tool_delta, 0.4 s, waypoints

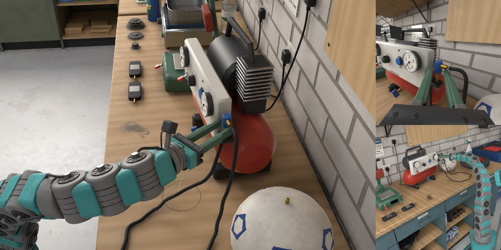R 74 620 801, 73 1 68, 68 0 -73, 28. Camera 1746, 0 61 80, 100 1 0

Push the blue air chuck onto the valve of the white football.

R500499514500500500500
